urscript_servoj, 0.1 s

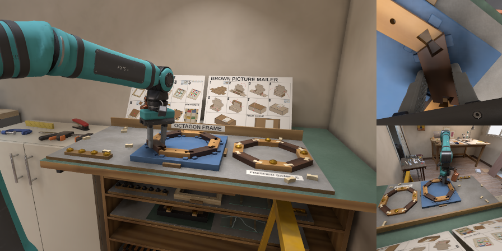R joints 3 -12 114 2 81 -60, 517 -19 59, -4 3 -100, -84 55 5, 35. Base. Camera -138 -460 338, 87 42 -26, 44 -90 1
servoj([0.0559, -0.2134, 1.9890, 0.0315, 1.4091, -1.0528])
rq_move(173)
set_base([0.000, 0.000, 0.0000])

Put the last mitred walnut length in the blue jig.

servoj([0.0584, -0.2079, 1.9898, 0.0313, 1.4031, -1.0558])
rq_move(196)
set_base([0.000, 0.000, -0.0001])
